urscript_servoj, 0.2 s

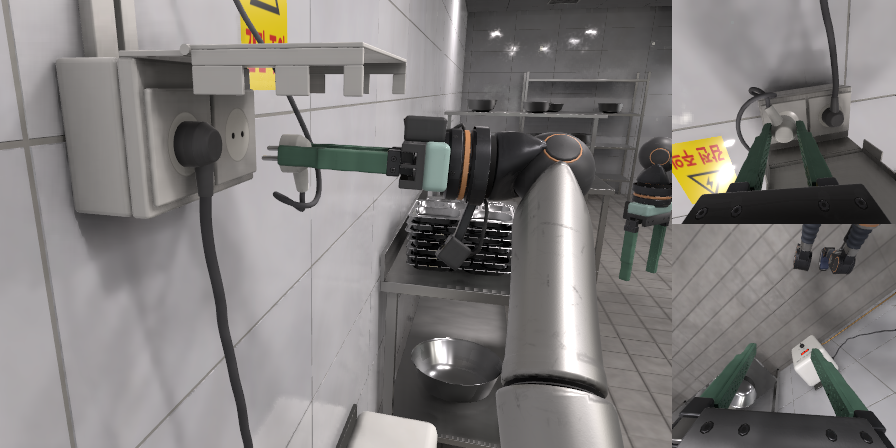R joints 139 28 -126 68 -48 100 -151, 484 -232 1152, 0 0 -100, 0 100 0, 80. L joints 154 72 -100 104 -148 93 -135, 397 549 1435, 63 78 4, -78 63 4, 34. Torso joints 298. Camera -30 747 1494, 84 -47 -26, -49 -87 1
servoj([2.4290, 0.4882, -2.1954, 1.1807, -0.8459, 1.7378, -2.6282]) # right
rq_move(0) # right
servoj([2.6915, 1.2492, -1.7431, 1.8092, -2.5768, 1.6310, -2.3594]) # left
rq_move(146) # left
set_torso([0.298])

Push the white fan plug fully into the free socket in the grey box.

servoj([2.4291, 0.4883, -2.1954, 1.1795, -0.8459, 1.7388, -2.6288]) # right
servoj([2.7202, 1.2810, -1.7184, 1.7701, -2.5092, 1.5238, -2.7084]) # left
rq_move(255) # left
